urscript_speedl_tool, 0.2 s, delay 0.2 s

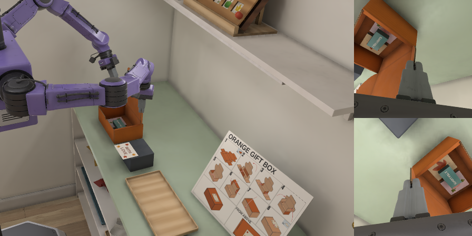R -78 883 1475, 0 100 10, -100 -1 6, 2. L -231 883 1740, 40 89 -23, 47 1 88, 2. Base. Camera 1874, 5 53 85, 100 -9 0

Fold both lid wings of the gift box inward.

speedl(in_tool([-0.004, 0.038, 0.000, 0.08, 0.00, 0.70]), a=5) # right
rq_move(255) # right
speedl(in_tool([-0.003, -0.048, -0.001, -0.33, 0.00, -0.63]), a=5) # left
rq_move(255) # left
set_base([0.000, 0.000, 0.00])
